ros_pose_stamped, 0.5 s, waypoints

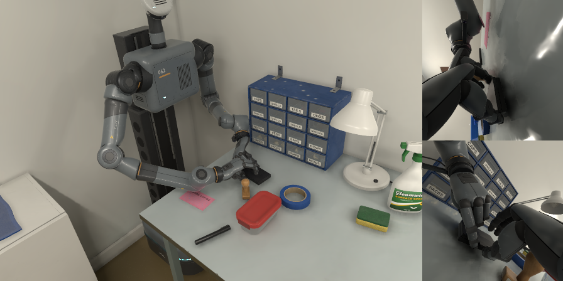R 503 2 41, 30 63 -72, 31 65 70, 36, tips 16 18 124, 26 70 125, 6 71 125, -15 71 121. L 476 49 20, 72 -1 -70, -7 99 -9, 43, tips 11 -7 125, 27 -88 126, 6 -45 64, -14 -43 56. Camera 1167 -799 850, -63 58 -52, 72 69 -10
right_pose: {position: {x: 0.5026, y: 0.0020, z: 0.0411}, orientation: {x: 0.206, y: 0.903, z: 0.367, w: 0.083}}
right_gripper: {position: 0.0357}
right_thumb: {thumb_x: 0.0162, thumb_y: 0.0183, thumb_z: 0.1242}
right_index: {index_x: 0.0257, index_y: 0.0704, index_z: 0.1247}
right_middle: {middle_x: 0.0056, middle_y: 0.0706, middle_z: 0.1246}
right_ring: {ring_x: -0.0147, ring_y: 0.0712, ring_z: 0.1212}
left_pose: {position: {x: 0.4759, y: 0.0490, z: 0.0196}, orientation: {x: -0.051, y: 0.920, z: -0.025, w: 0.388}}
left_gripper: {position: 0.0429}
left_thumb: {thumb_x: 0.0113, thumb_y: -0.0070, thumb_z: 0.1253}
left_index: {index_x: 0.0272, index_y: -0.0875, index_z: 0.1264}
left_middle: {middle_x: 0.0056, middle_y: -0.0452, middle_z: 0.0637}
left_ring: {ring_x: -0.0136, ring_y: -0.0431, ring_z: 0.0562}

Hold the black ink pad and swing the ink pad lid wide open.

right_pose: {position: {x: 0.5026, y: -0.0009, z: 0.0391}, orientation: {x: 0.207, y: 0.905, z: 0.363, w: 0.083}}
right_gripper: {position: 0.0310}
right_thumb: {thumb_x: 0.0170, thumb_y: 0.0224, thumb_z: 0.1235}
right_index: {index_x: 0.0256, index_y: 0.0708, index_z: 0.1249}
right_middle: {middle_x: 0.0056, middle_y: 0.0701, middle_z: 0.1242}
right_ring: {ring_x: -0.0148, ring_y: 0.0718, ring_z: 0.1212}
left_pose: {position: {x: 0.4756, y: 0.0491, z: 0.0190}, orientation: {x: -0.057, y: 0.919, z: -0.028, w: 0.388}}
left_gripper: {position: 0.0289}
left_thumb: {thumb_x: 0.0188, thumb_y: -0.0475, thumb_z: 0.1205}
left_index: {index_x: 0.0242, index_y: -0.0454, index_z: 0.1174}
left_middle: {middle_x: 0.0056, middle_y: -0.0453, middle_z: 0.0636}
left_ring: {ring_x: -0.0134, ring_y: -0.0426, ring_z: 0.0565}
